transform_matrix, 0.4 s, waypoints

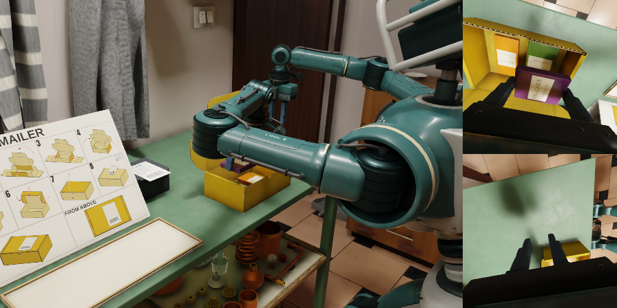R 584 -238 919, -1 0 -100, -100 -4 1, 33. L 509 36 875, 25 1 -97, -2 100 0, 89. Base. Camera -204 896 1359, 61 -70 -38, -75 -66 2
right matrix: 0.040 -0.999 -0.010 0.584 -0.999 -0.040 0.000 -0.238 0.000 0.010 -1.000 0.919; gripper: 0.033
left matrix: -0.969 -0.022 0.245 0.509 -0.020 1.000 0.007 0.036 -0.245 0.002 -0.969 0.875; gripper: 0.089
base: 0.000 0.000 0.000

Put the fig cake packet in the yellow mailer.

right matrix: 0.041 -0.999 -0.010 0.584 -0.999 -0.041 0.002 -0.238 -0.002 0.009 -1.000 0.919
left matrix: -0.969 -0.021 0.246 0.514 -0.021 1.000 0.005 0.024 -0.246 0.000 -0.969 0.851; gripper: 0.085
